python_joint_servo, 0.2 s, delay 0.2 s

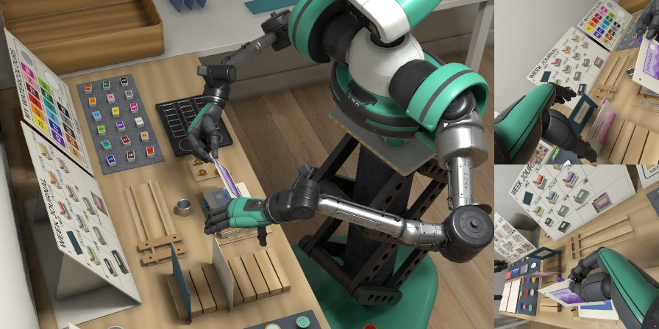R joints -20 47 15 137 66 -48 87, 418 -173 164, 22 93 -28, 80 -34 -49, 0, tips 15 42 124, 24 54 125, 7 54 125, -10 42 57, -22 41 52. L joints 70 52 -58 106 84 -54 -9, 539 90 206, 12 -19 -98, -56 80 -22, 96, tips 15 12 123, 21 -106 124, 4 -106 125, -13 -107 122, -28 -104 102. Torso joints 243. Base. Camera 1242 1022 1553, -44 -56 -70, -79 61 1
right.servo_j([-0.353, 0.827, 0.253, 2.389, 1.159, -0.832, 1.518])
right.gripper.move(0.000)
right.move_thumb(0.015, 0.042, 0.124)
right.move_index(0.024, 0.054, 0.125)
right.move_middle(0.007, 0.054, 0.125)
right.move_ring(-0.010, 0.042, 0.057)
right.move_little(-0.022, 0.041, 0.052)
left.servo_j([1.223, 0.904, -1.013, 1.842, 1.464, -0.948, -0.150])
left.gripper.move(0.096)
left.move_thumb(0.015, 0.012, 0.123)
left.move_index(0.021, -0.106, 0.124)
left.move_middle(0.004, -0.106, 0.125)
left.move_ring(-0.013, -0.107, 0.122)
left.move_little(-0.028, -0.104, 0.102)
torso.move(0.243)
base.move(0.000, 0.000, 0.000)

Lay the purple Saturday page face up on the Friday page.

right.servo_j([-0.230, 0.903, 0.194, 2.256, 1.363, -1.044, 1.740])
right.move_thumb(0.018, 0.062, 0.116)
right.move_index(0.022, 0.043, 0.122)
right.move_middle(0.006, 0.045, 0.120)
right.move_ring(-0.010, 0.043, 0.056)
right.move_little(-0.021, 0.042, 0.051)
